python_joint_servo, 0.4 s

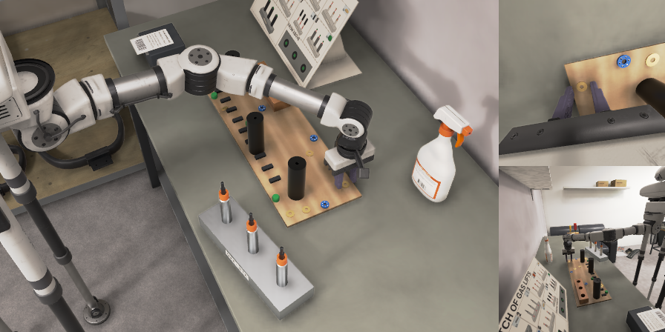R joints -8 86 100 56 88 80 42, 865 -218 27, 0 1 -100, -100 -2 0, 32. Torso joints 658. Base. Camera 318 -953 1209, 23 58 -78, 91 -42 -4
arm.servo_j([-0.143, 1.505, 1.747, 0.969, 1.529, 1.397, 0.727])
arm.gripper.move(0.032)
torso.move(0.658)
base.move(0.000, 0.000, 0.000)

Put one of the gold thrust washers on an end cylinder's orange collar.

arm.servo_j([-0.133, 1.491, 1.752, 0.949, 1.534, 1.386, 0.735])
